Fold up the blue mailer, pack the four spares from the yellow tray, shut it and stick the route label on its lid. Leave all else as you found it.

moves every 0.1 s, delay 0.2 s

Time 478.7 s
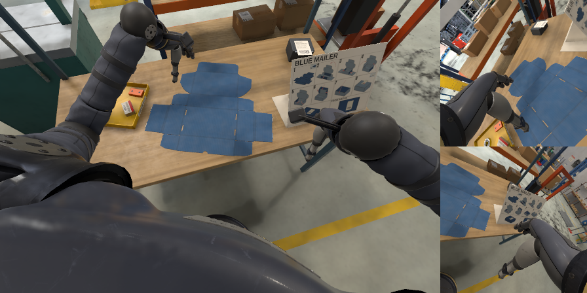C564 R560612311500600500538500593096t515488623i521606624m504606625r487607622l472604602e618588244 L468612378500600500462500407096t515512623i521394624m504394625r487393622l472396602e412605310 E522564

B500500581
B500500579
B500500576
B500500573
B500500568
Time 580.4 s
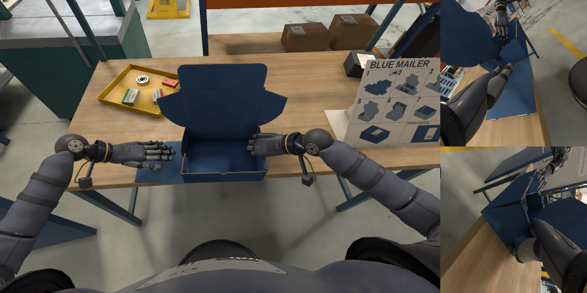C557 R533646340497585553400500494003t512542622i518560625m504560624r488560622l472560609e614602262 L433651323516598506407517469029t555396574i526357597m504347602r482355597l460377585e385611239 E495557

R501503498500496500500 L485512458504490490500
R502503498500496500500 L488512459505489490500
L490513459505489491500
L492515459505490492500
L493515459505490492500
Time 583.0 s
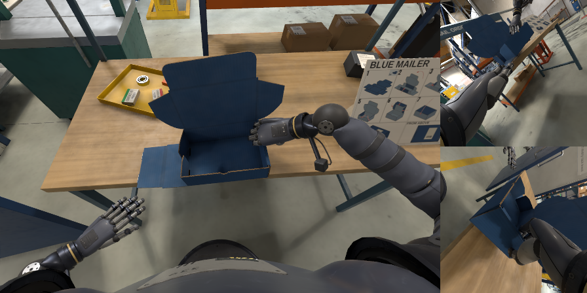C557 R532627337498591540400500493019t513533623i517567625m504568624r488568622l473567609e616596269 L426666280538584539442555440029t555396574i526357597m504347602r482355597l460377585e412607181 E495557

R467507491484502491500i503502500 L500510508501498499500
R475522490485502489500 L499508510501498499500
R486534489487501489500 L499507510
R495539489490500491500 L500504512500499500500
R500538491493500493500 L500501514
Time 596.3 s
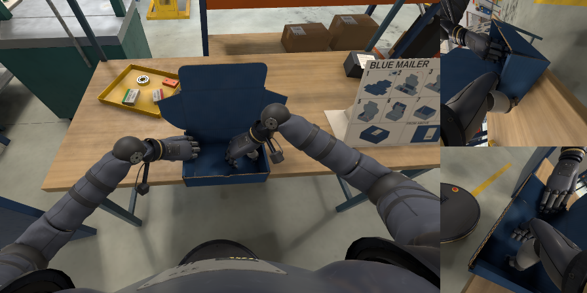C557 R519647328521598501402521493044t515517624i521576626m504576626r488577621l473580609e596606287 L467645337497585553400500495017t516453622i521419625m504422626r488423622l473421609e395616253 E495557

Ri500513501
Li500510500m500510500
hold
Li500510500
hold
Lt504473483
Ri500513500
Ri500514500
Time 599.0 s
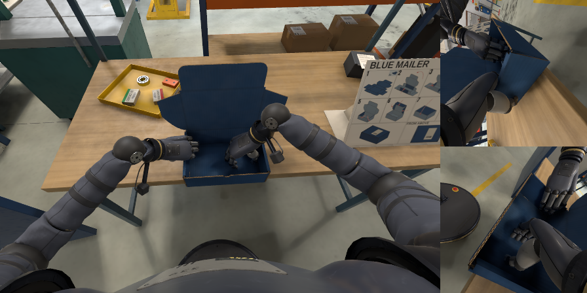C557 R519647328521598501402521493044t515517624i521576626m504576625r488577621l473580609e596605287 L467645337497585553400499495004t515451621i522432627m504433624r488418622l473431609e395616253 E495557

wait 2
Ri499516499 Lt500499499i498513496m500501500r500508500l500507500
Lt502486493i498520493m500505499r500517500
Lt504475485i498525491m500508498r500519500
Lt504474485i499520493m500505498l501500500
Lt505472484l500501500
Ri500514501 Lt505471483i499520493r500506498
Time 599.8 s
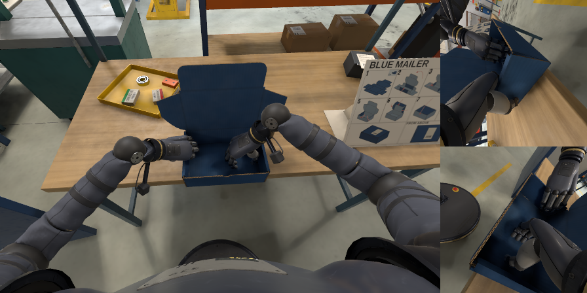C557 R519647328521598501402521493045t515517624i521577625m504576625r488577621l473580609e595605287 L467645337497585553400500495004t515455622i521436626m504435624r487435622l472436609e395616253 E495557

Ll500501500
hold
L501501501
L501507501
L501514501
L500520501
L500524501t505472484i499522491m501505498r501506498l501503499
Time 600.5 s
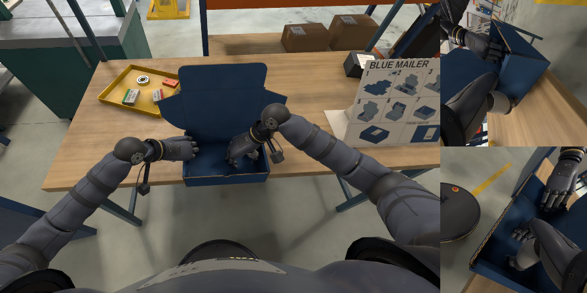C557 R519647328521598502402521493045t515517624i521577625m504576625r488577621l473580609e595606287 L468645337498584554400500495003t515455622i521437626m504435623r487436622l472436609e395616254 E495557

L500527501
L500529501
L499528501
Ri502513500 L498525501
L498515501
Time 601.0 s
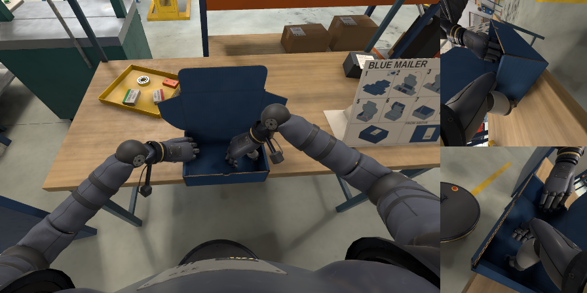C557 R519647329521598502402521494045t515517624i520577625m504576625r488577621l473580609e595606288 L468647338498584555400502494003t511457622i520439625m504437622r487438622l472437609e395617253 E495557

L498505501
Ri502513501 L499503502
hold
L499504501
hold
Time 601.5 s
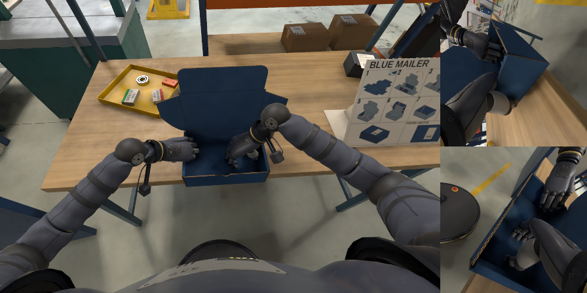C557 R519647328521598502402521493045t515517624i522577625m504576625r488577621l473580609e595605287 L468646336497585553400500494004t513456622i520438625m505437623r487437622l473437609e395616253 E495557

R499508500 L497504501
R489506499500499498500 L487504498500499500500
R477503498500498498500i500513501 L474504496500498500500
R469502498500498498500 L466504495500498500500
R467503497500498498500 L464504494499498500500
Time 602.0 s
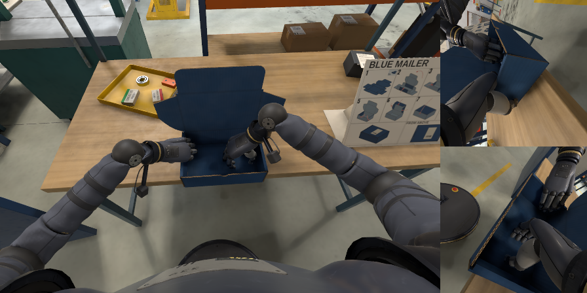C557 R515646327521598502403521492045t515517624i522577626m504576625r488577621l473580609e593606288 L464646336497585553400500494003t513456622i520438625m505437623r487437622l473437609e393615252 E495557

R468503498501498499500 L466504494499497500500e481487482
R470504498501498499500 L468504494e483487482
R470504498500498499500i499509499 L468504494500498501500
R469504497500498500500 L467504494500497501500
R468504498500498500500i499508499 L466504494t506471484m500505499r501506498l499501500
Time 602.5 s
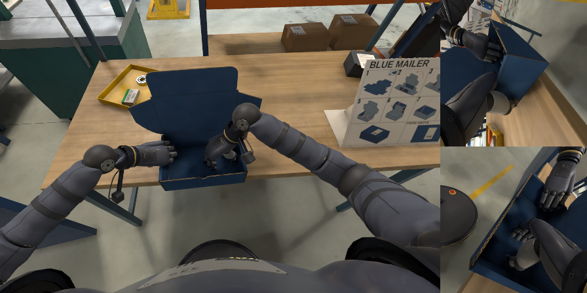C557 R499646326522598503403522488046t515517624i522579626m504576625r488577621l473580609e580609294 L448646333495585553401500490003t513456622i520438625m505437623r487437622l473437609e382608243 E495557

R469503498501497499500 L466504494499498500500
R469503499 L467504494499497500500
R469503499500498500500i500506500 L467504494500497500500
R470503499500498500500i500505501 L466504494
R469503498501498499500i500503501 L466504494499498500500
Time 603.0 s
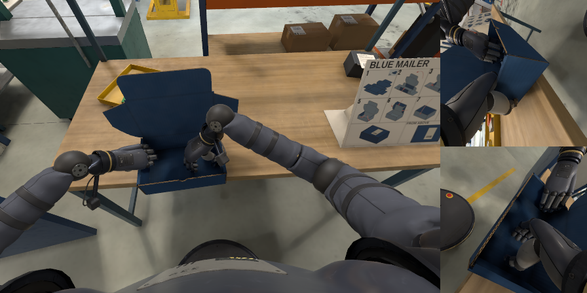C557 R483646325522598503404522484046t515517624i521580625m504576625r488577621l473580609e566610298 L432646329493585553401501485003t512456622i520438625m505437624r488437622l472437609e373598235 E495557

R469503498501498499500i500502501 L466504494499497500500
R470503498500498499500i500502501 L466504494500497501500
R470504498500498500500 L466504494500497501500e492482489
R472504498500498500500i500501500 L468504495
R483504499i500501500 L478504497t505472485m500505498l501502500
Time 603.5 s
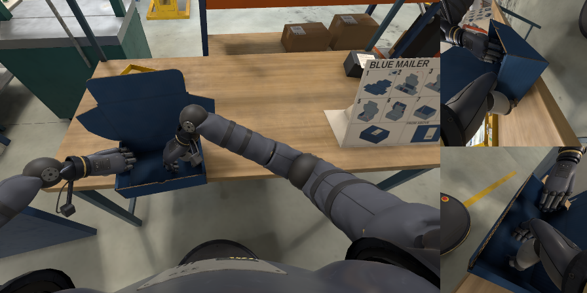C557 R467646324522598504404522480046t515517624i521580626m504576625r488577621l473580609e551608301 L415646326490585553402500481003t513456622i520438625m505437624r488437622l472437609e366586229 E495557

R494503500501499499500
R500503501
Ri501500500
Ri501499500
B502500492
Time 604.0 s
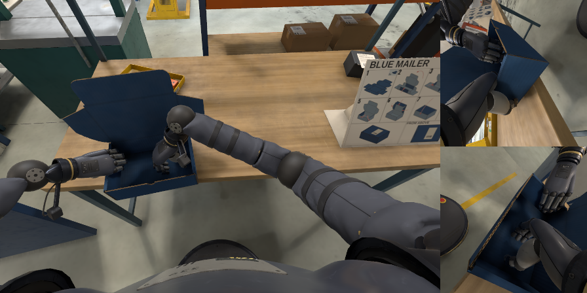C557 R460646323521598505405522479046t515517624i521579626m504576625r488577621l473580609e544607301 L409646325490585552402500480003t513456622i520438625m505437623r488437622l473437609e364581227 E495557

Ri501498500 B507500478
B511500462
R503504505i500497500 L501504504 B515499449
B518499438
R504503503i499497500 B521499432
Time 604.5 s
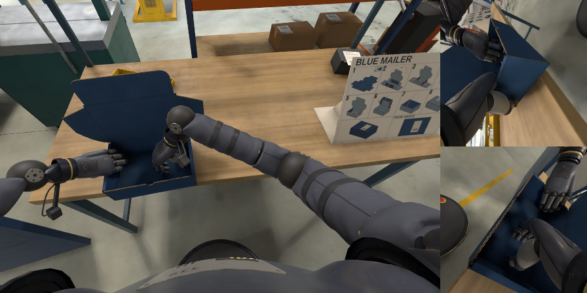C557 R460646324521598505405522479046t515517624i522579626m504576625r488577621l473580609e544607302 L409646325490584553402500480003t512456622i520438625m505437623r488437622l473437609e365581224 E495557

Ri499497500 L500504502 B521499430
B521499429
B520499432
B518499439
B515499450
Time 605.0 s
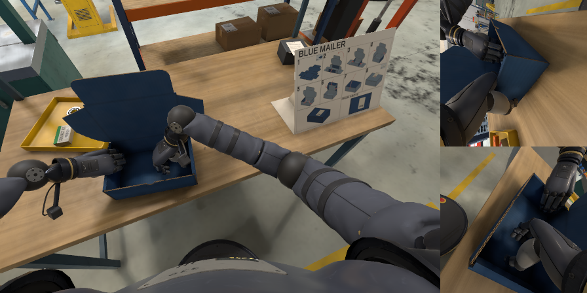C557 R461646324521598505405522479045t515517624i521577626m504576625r488577621l473580609e543607301 L409646325490584553402500480003t512456622i520438625m505437623r488437622l473437609e365581222 E495557

Ri500498499 B511499463
L498504499 B507500478
hold
R500502500i500499500 L498504498
hold
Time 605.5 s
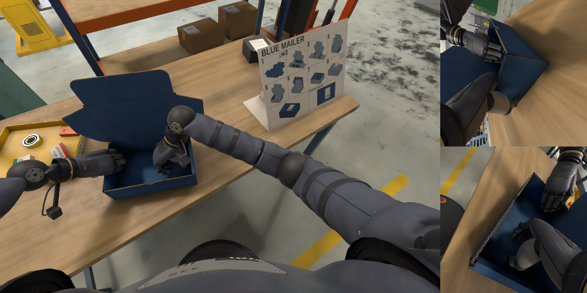C557 R461647323521598505405522479044t515517624i521575625m504576625r488577621l473580609e544607301 L409646325490585552402500480003t512456622i520438625m505437623r488437622l473437609e364581226 E495557

Ri500500501m500501501 L498504499499499500500
Ri500501501
Ri500502501 L498504499
hold
Ri500503500
Ri501504500
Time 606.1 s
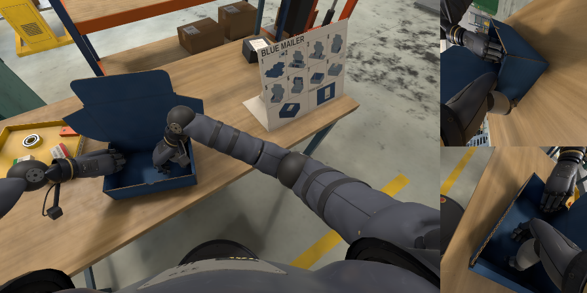C557 R460646324521598505405522479043t515517624i521574625m504576625r488577621l473580609e544607301 L409646325489585552402500480003t512456622i520438625m505437623r488437622l473437609e364581226 E495557

Ri501504501
R499500500500500500500m501502500 L499500500500500500500
Ri500504501
Rm500501500
Ri500505500m500499500 L500501500m500505497r500505498l499502500
hold
Ri500505500m500499500 L500500500
hold
Ri500505501
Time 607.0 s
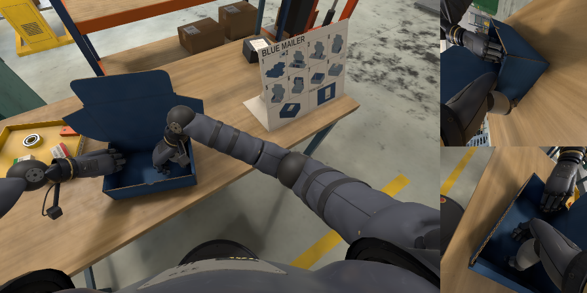C557 R460646323521598505405522479044t515517624i521576625m504577625r488577621l473580609e545607301 L409646325489585552402500480003t512456622i520438625m505437623r487437622l472437609e365581226 E495557

hold
Lt504473485i500519492m500505498r500504499
Lt502486494i500509497m500502499r500502499l500501500
Ri500505500 Lt500501500i499500500m500499500r500499500l500499500
Lt500501500i499498500m500498500r500498500l500498500
Lt500502500i500497500m500497500r500497500l500497500
Lt500503500i500496500m500496500r500496500l500496500
Lt501514501i500492500m500490501r500492500l500491500
Ri500503500 Lt503525501i501487500m500485502r500489500l500486500
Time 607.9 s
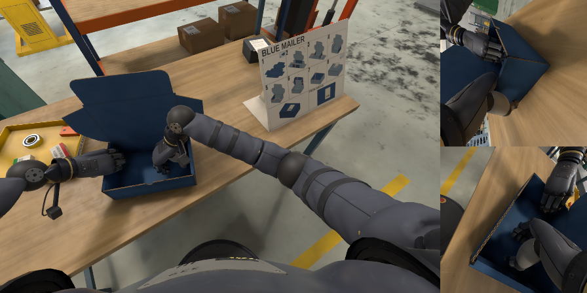C557 R460646323521598505405522479045t515517624i521578626m504577625r488577621l473580609e545607301 L409646325489585552402500480010t512460623i520436625m505435623r487435622l473435610e365581226 E495557

Lt503521501i501491500m500488502
Ri500502500 Lt502511500i501495500m500495501
Ri500501500 Lm500502500
hold
hold
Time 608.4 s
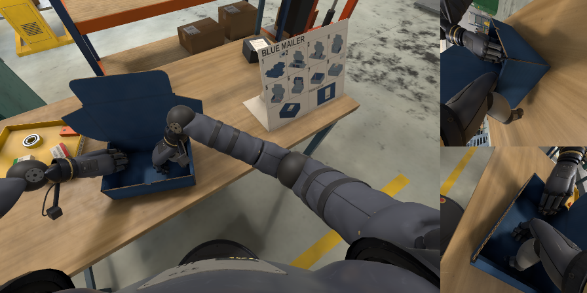C557 R460646323521598505405522479046t515517624i521579625m504577625r488577621l473580609e545607301 L409646325489585552402500480046t515483624i521424625m504420625r487423622l473421610e365581226 E495557

Ri500500501 L501490498
L501475495
L501467494
Ri500501500 L502467493
Ri500500499 L502470493499500499500e493466498
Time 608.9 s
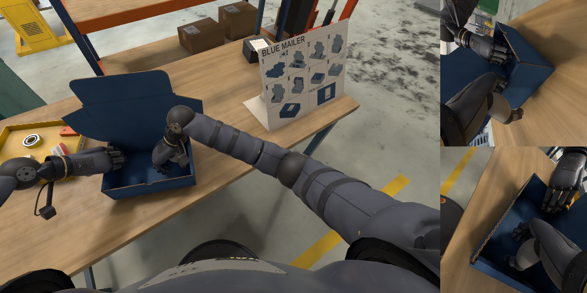C557 R460646323521598505405522479045t515517624i521577626m504577625r488577621l473580609e545607301 L409639323489584552402500479045t515483624i521424625m505423625r487423622l473420610e363575226 E495557

L499473493497499496500e500492489
L495476493495498494500
L490482492493497492500
L487489492491497489500
L485495493490496487500
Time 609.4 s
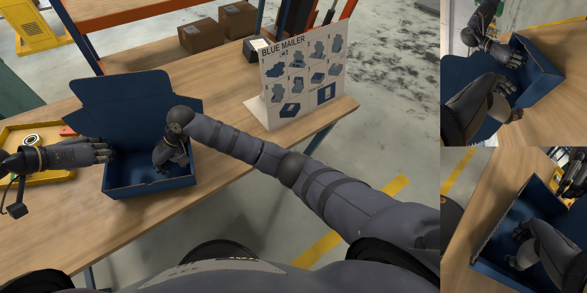C557 R460646323521598505405522479045t515517624i521577625m504577625r488577621l473580609e545607301 L408624319494588548403505477045t515483624i521424625m505423625r487423622l473420610e361565222 E495557

Ri500500501 L484497494489496487500
L484499494489496487500
L484499494489496486500e500500502
R501502500 L482499496489496486500
R501503500i501501500 L479499499490496486500
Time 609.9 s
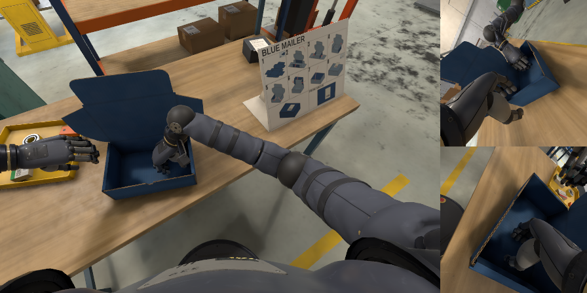C557 R460646323521598505405522479044t515517624i521576626m504577625r488577621l473580609e545607301 L401622314514595530408523468045t515483624i521424625m505423625r487423622l473420610e363571218 E495557

R501505501 L476500504491496485500
R501506501i501502500 L471501510493497484500
L469501516495497486500
R502507500i500504500 L471501520498497489500e507530526
R502507500 L474502523499498491500e513539530
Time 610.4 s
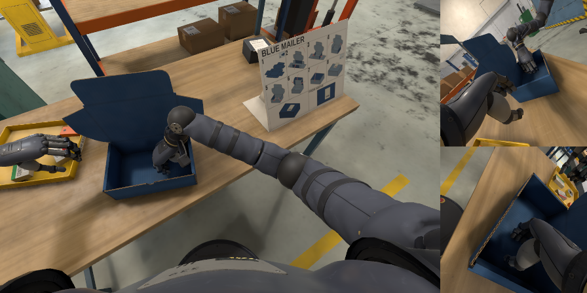C557 R460647324520598505405521479043t515517624i521574625m504576625r488577621l473580609e545607301 L388622316539591516420542457045t515483624i521424625m505423625r487423622l473420610e362571225 E495557

R502508500i500505501 L479503530499498492500e518540542
R502509501i500506501m499502500 L484502542499498494500e520530555
Ri500507502m499503501 L496501546500499497500
R503509501i500508502 L510499543500500499500
Ri500509502 L522500529
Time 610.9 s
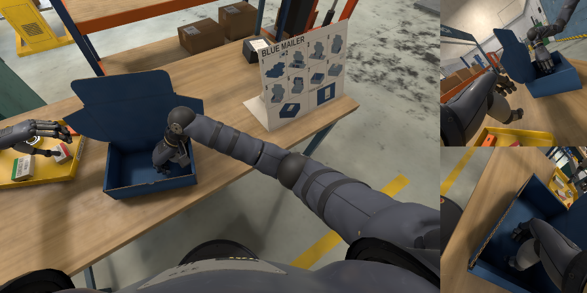C557 R460647324520598505404520479042t515517624i521573624m504575624r488577621l473580609e545608301 L378622333553583516430553453045t515483624i521424625m505423625r487423622l473420610e369589246 E495557

Rm500503501 L531500512
Ri499510501m500503501 L527500495501499501500
Ri499511501m500503501 L515499482503499501500
L508498475505500501500e491498463
Ri500512501m501503501 L508498474505500501500e491495462
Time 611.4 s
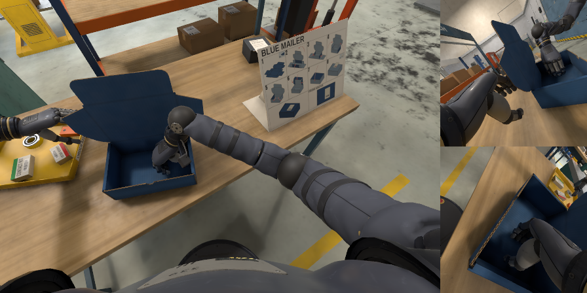C557 R460647324519598505404520478043t515517624i521574625m504576625r488577621l473580609e544608301 L390622340552584517429553454045t515483624i521424625m505423625r487423622l473420610e373593253 E495557

Rm501504501 L514496476506500500500
Ri500513501 L522493480506500500500
L527489485505498501500i501498500
Ri499514501 L529485490503495500500i502496500
L527485495502491500500i502494501
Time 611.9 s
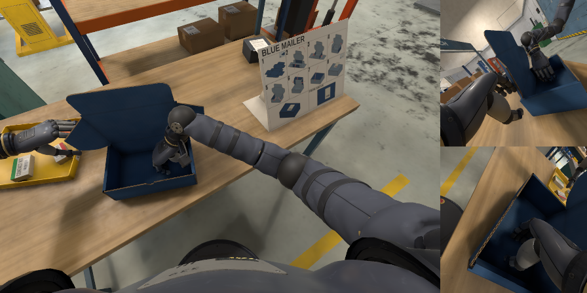C557 R460647324519598505404520478043t515517624i522574625m504576625r488577621l473580609e545608301 L398619328550582526429556459043t515483624i520427625m505423625r487423622l473420610e370592233 E495557

Ri498515501m500504502 L524488499501486500500i502493501
L522491501500482500500i501495500m500496501e501493474
Ri499516501 L519495503500481500500i500499500m500494502e500490477
Ri499516501 L514498493498487502500i499502500m500493502
L507500476495495505500
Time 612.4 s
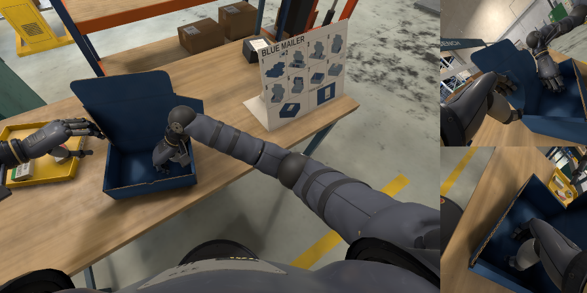C557 R460646324519598505404520478044t515517624i521575625m504577625r488577621l473580609e545608301 L410612326541582539440557443044t515483624i522421625m504427624r487423622l473420610e370589219 E495557

L504502464492501507500m500495501
L503503461491503507500
L502503461491503508500
L502503461491502508500m500502500e516504471
Ri500514500m500503500 L501503472493502506500m500503499e516511479
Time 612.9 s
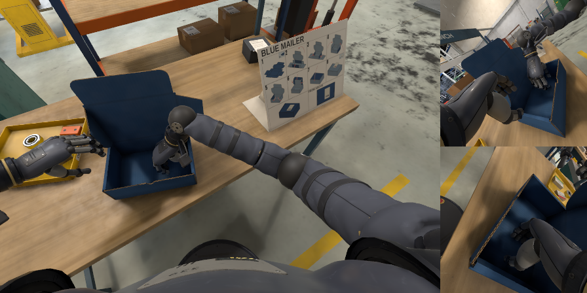C557 R460647324519598505404520478045t515517624i520577626m504577626r488577621l473580609e545608301 L413613309530590532438544435046t515483624i521423626m504420626r487423622l473420610e370581204 E495557

L499502489
Rm500502500 L498502500
hold
hold
Rm500501501
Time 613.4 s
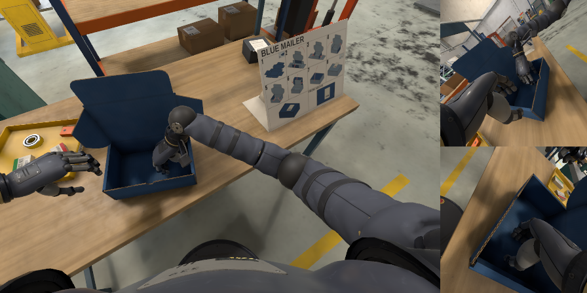C557 R460647324519598505404520478045t515517624i521577625m504578625r488577621l473580609e545608301 L414614299524594525434534433045t515483624i521423626m504423625r487423622l473420610e376583195 E495557

Ri501514501
L497501501
Rm500501500
hold
hold
Rm500499500
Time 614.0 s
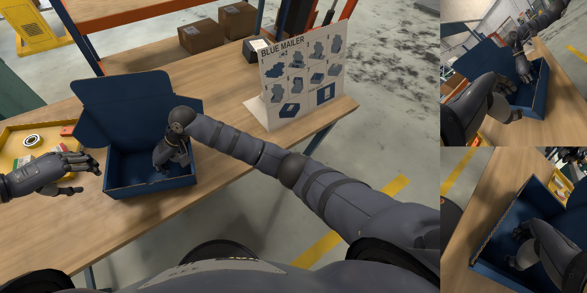C557 R460647324519598505404520478045t515517624i521577626m504578625r488577621l473580609e545608301 L413614299524594525434534433045t515483624i521423626m504423625r487423622l473420610e376583195 E495557

Ri500514500 Le507514501
Le514527503
Le517532504
Le518531506
Le519531509
R502509500 L500501502e519529511
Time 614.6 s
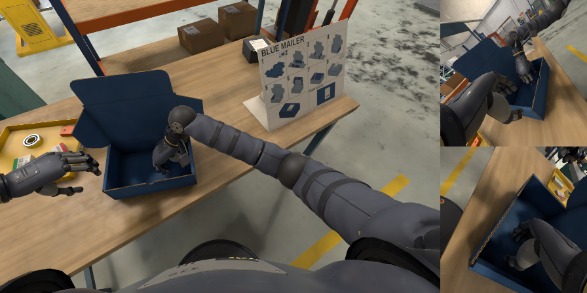C557 R460646324519598505404520478045t515517624i521577625m504577625r488577621l473580609e545607301 L413614299524594525434534433045t515483624i521423626m504423625r487423622l473420610e381592196 E495557

R502495498 L510505509496501505500e502515518
R502475495 L521511517493502512500e480495529
R501458494i501501500 L528513521491502516500e468483539
R504452494500501500500i500490500 L530513521491502516500e467481549
R511461497500504504500i500488500 L529513519492502515500e475485556
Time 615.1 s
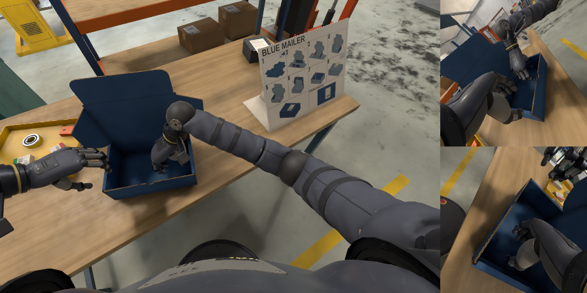C557 R461639322521598505405522479051t515517624i521590626m504577625r488577621l473580609e545606302 L419617303513598517429522433045t515483624i521423626m504423625r487423622l473420610e383602205 E495557

R519473501500508509500i500491500 L527513518492502515500e490499559
R525484505500510512500 L527517520492502515500e508516561
R527492506500511514500 L528522522492502515500e521525561
R527497507500512514500 L523529521494502512500
R527498507500512514500 L514536518497502508500
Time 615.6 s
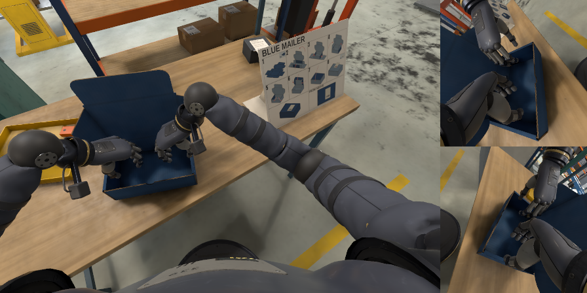C557 R469623322507600504401508491045t515517624i521577626m504577625r488577621l473580609e554606303 L433626313485599501425489434045t515483624i521423626m504423625r487423622l473420610e375600235 E495557

R527498507500511514500 L505540513
R526498506500511514500 L500538509500501501500
R527498508500511513500 L499533505500500500500
R528499512499511514500 L500526502
R528500518498510515500 L499517500
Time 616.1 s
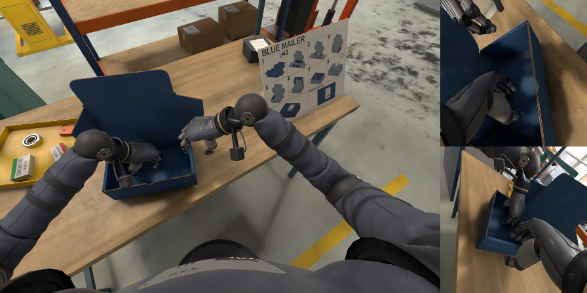C557 R483622326481598505403481513045t515517624i521577626m504577625r488577621l473580609e575614290 L438645321474597496426478437045t515483624i521423626m504423625r487423622l473420610e385609247 E495557

R528501526498509515500 L496515498i500494501
R526502536497507514500 Li501491502
R522503545496505514500 L495514497i501489503
R513503550497503511500 Li501487503
R501502552498502507500 Li501486503
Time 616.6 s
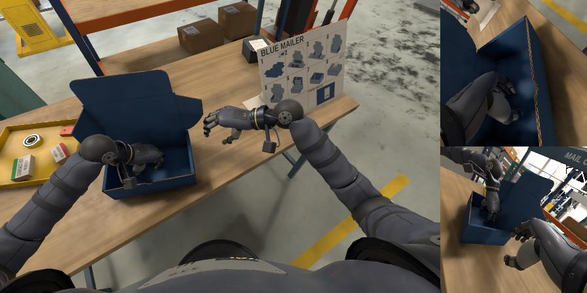C557 R497621340456590507415456529045t515517624i521577626m504577625r488577621l473580609e588616277 L438647323477597499425482436040t515483624i520431623m504424625r487423622l473420610e385610247 E495557

R487501546499501504500 Li502484503m501498501
R474501536 Li502483503
R466501518 Li502481503
R464501499 Li502480503m500498501
R475500485501501499500 Li502479503
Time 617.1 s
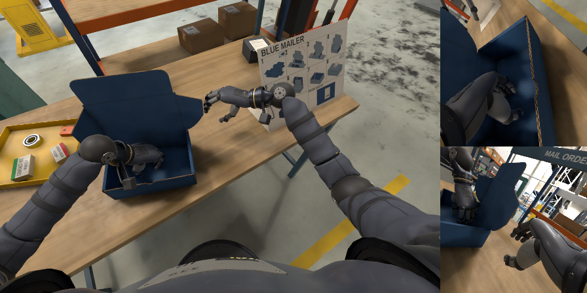C557 R492621362447584506421448532045t515517624i521577626m504577625r488577621l473580609e578614289 L438647323477597499425482436041t515483624i521430624m504424625r487423622l473420610e385610246 E495557

R491500479502501500500 Li502478503
R503500477503500501500e510510480 Li502477502
R505500477504500501500 Li502476501
R501499476504500501500 Li502475500m500501499
R495497475505500501500 Li502474500
